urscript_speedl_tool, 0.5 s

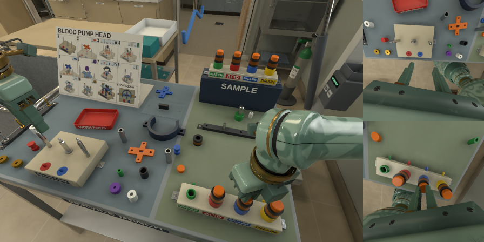R 154 401 164, 0 100 1, 96 0 26, 13. L -336 284 278, 0 100 0, 91 0 -43, 47. Base. Head 5 45. Camera 1367, 0 71 71, 100 0 0

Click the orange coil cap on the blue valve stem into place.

speedl(in_tool([0.018, 0.007, -0.044, 0.00, 0.00, 0.00]), a=5) # right
rq_move(226) # right
speedl(in_tool([0.000, 0.000, 0.000, 0.00, 0.00, 0.00]), a=5) # left
rq_move(146) # left
set_base([0.000, 0.000, 0.000])
set_head([0.00, 0.00])
